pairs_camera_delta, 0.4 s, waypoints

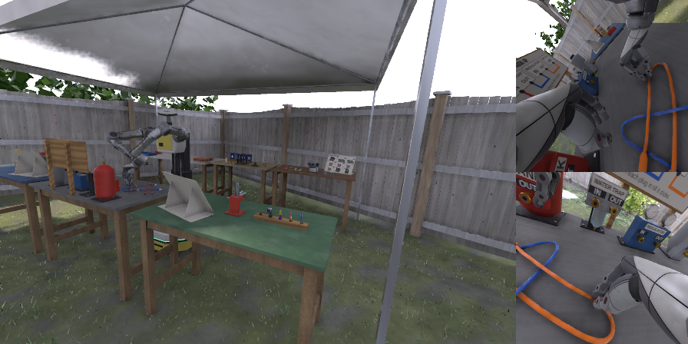R -1279 118 2125, 11 99 5, -75 11 -65, 0, tips 17 41 136, 27 55 136, 7 54 135, -11 47 60. L -1176 54 1934, -23 97 -1, 95 23 -19, 24, tips 15 -31 134, 26 -70 135, 6 -71 135, -11 -43 72. Base. Camera 586, 4 -98 -19

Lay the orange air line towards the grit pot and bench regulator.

R: position x=-1 y=+0 z=+1 rotation rx=+0.0 ry=-0.1 rz=+0.0 thumb thumb_x=+2 thumb_y=+19 thumb_z=-7 index index_x=-4 index_y=-11 index_z=-4 middle middle_x=-1 middle_y=-6 middle_z=-3 ring ring_x=+0 ring_y=+0 ring_z=+0 | L: position x=-34 y=+23 z=+36 rotation rx=-0.5 ry=+12.4 rz=-2.9 grip=+1 thumb thumb_x=+0 thumb_y=+0 thumb_z=+0 index index_x=+0 index_y=+0 index_z=+0 middle middle_x=+0 middle_y=+0 middle_z=+0 ring ring_x=+0 ring_y=+0 ring_z=+0 | base forward=+0 left=+0 turn_left=+0.0
